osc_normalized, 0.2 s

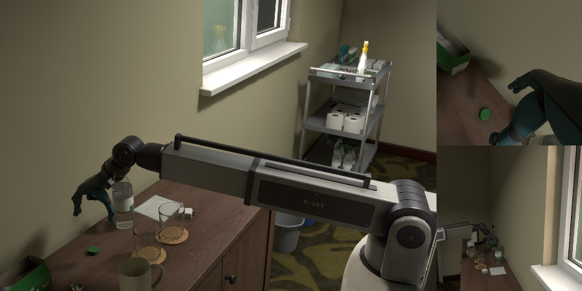R 814 192 135, 0 -1 -100, 97 24 0, 87, tips 15 -4 122, 24 98 121, 7 99 123, -9 32 78, -18 32 70. Camera 32 942 806, 43 -81 -40, -88 -48 3

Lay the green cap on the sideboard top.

[-0.028, -0.009, 0.118, 0.000, 0.000, 0.000, -1.00, 0.000, -0.015, 0.001, 0.000, 0.014, -0.004, 0.000, 0.015, 0.000, 0.000, 0.000, 0.000, 0.000, 0.000, 0.000]
